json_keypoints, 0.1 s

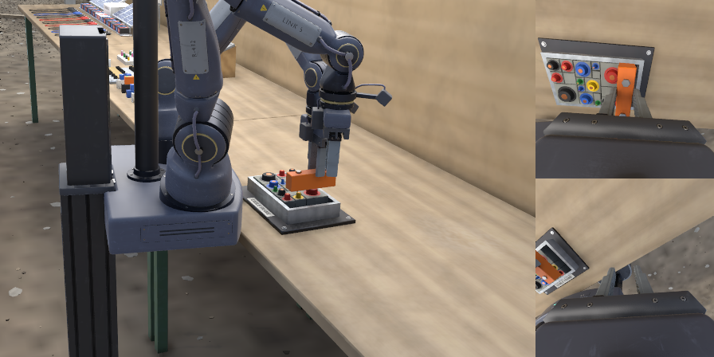R 290 -323 1082, 0 0 -100, -30 -95 0, 33. L 364 -49 974, 0 1 -100, 16 -99 -1, 29. Base. Camera -196 -1515 1534, 27 90 -35, 96 -27 5
{"right": {"points": [289.7, -323.3, 1202.2, 297.9, -297.7, 1082.2, 282.0, -348.5, 1082.1]}, "left": {"points": [363.3, -49.9, 1094.5, 367.5, -73.2, 974.4, 359.9, -25.2, 974.6]}, "base": [0.0, 0.0, 0.000]}

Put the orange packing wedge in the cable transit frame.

{"right": {"points": [289.7, -323.2, 1202.2, 297.9, -297.6, 1082.3, 282.0, -348.4, 1082.2]}, "left": {"points": [358.5, -65.0, 1088.6, 361.9, -84.0, 968.6, 355.4, -45.8, 968.6]}}
